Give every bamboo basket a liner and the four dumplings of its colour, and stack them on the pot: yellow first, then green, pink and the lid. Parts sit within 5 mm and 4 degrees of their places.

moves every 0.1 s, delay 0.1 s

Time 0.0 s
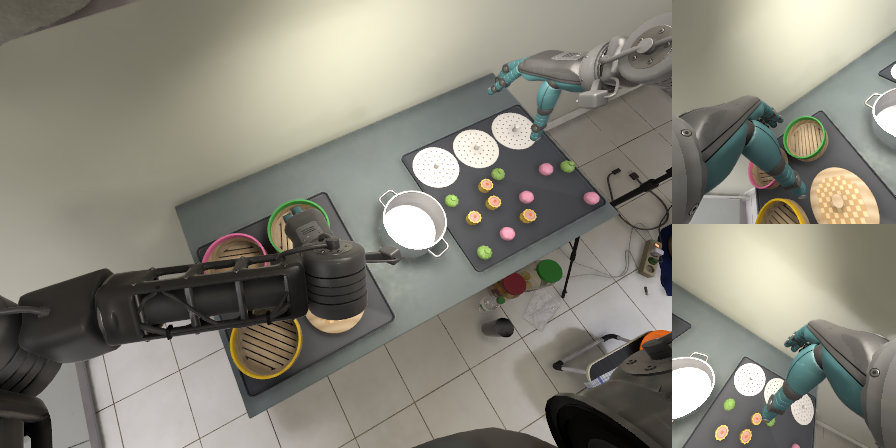C569 R581616351500600500456500590096t515488623i521606624m504606625r487607622e614506268 L492640293500600500544500410096t515512623i521394624m504394625r487393622e414584248 E474569

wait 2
R498501501
R495502502501498501500
R492503503503497502500
R490504504504497503500
R486506505504496504500
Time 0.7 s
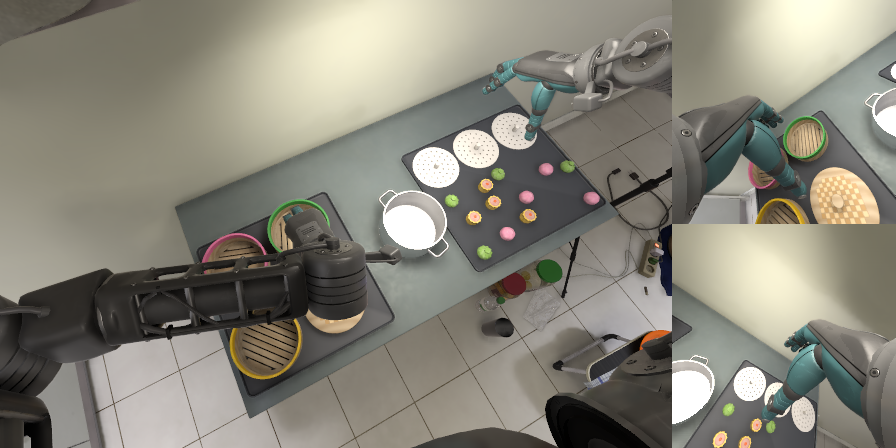C569 R579617352499600502454498589096t515488623i521606624m504606625r487607622e615508269 L492640293500600500544500410096t515512623i521394624m504394625r487393622e414584248 E474569

R483507506505496505500
R481507507506495505500
R479506508508495506500
R478506509509496506500e517526509
R476506510509496506500e518529509
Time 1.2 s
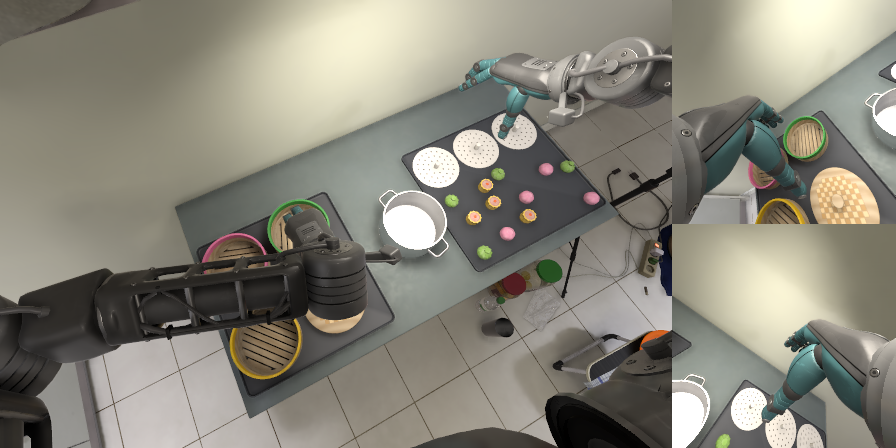C569 R568621356489598513447483583096t515488623i521606624m504606625r487607622e622517272 L492640293500600500544500410096t515512623i521394624m504394625r487393622e414584248 E474569

R476506510510497506500e518533510
R476505511511498506500e519537509
R476504511511499506500e518540508
R478504512511501506500e517545507
R480503511511502505500e514545506
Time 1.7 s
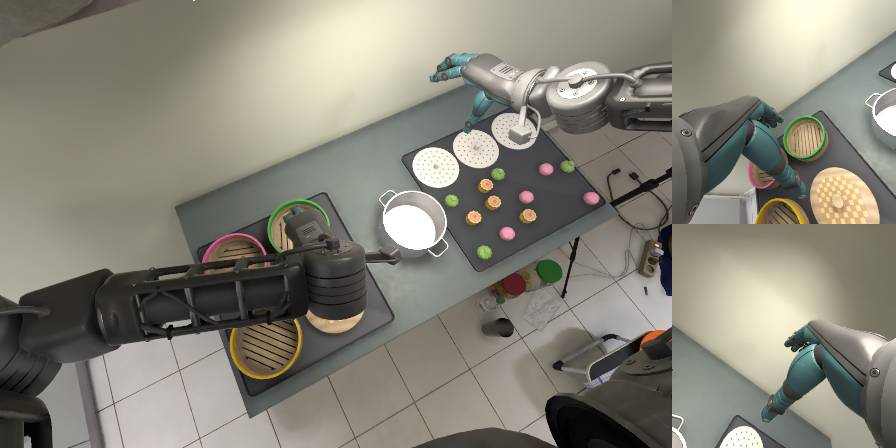C569 R555623362478593531447462576096t515488623i521606624m504606625r487607622e631534277 L492641293500600500544500410096t515512623i521394624m504394625r487393622e414584248 E474569

R481503511510504504500e513548505
R484504511509505503500e510552504
R487505510508506502500e507554502
R490506509506508501500
R492507507504509500500
